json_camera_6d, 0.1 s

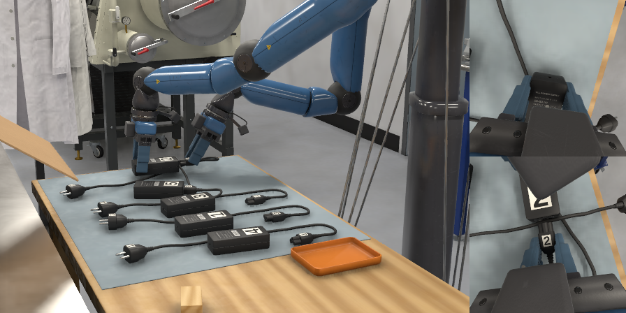R -113 4 1963, -48 88 9, -31 -26 91, 24. L -251 22 1921, -12 96 24, -31 -26 91, 49. Base. Camera 1445, 0 -96 -28
{"right": {"position": [-0.113, 0.004, 1.963], "rotation": [-0.823, -0.406, -0.396, -0.310, -0.263, 0.914], "gripper": 0.024}, "left": {"position": [-0.251, 0.022, 1.921], "rotation": [-0.943, -0.034, -0.331, -0.312, -0.263, 0.913], "gripper": 0.049}, "base": [0.000, 0.000, 0.000]}

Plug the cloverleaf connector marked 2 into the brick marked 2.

{"right": {"position": [-0.116, 0.004, 1.961], "rotation": [-0.823, -0.407, -0.396, -0.310, -0.263, 0.914], "gripper": 0.001}, "left": {"position": [-0.251, 0.021, 1.921], "rotation": [-0.943, -0.032, -0.331, -0.311, -0.264, 0.913], "gripper": 0.040}, "base": [0.000, 0.000, 0.000]}
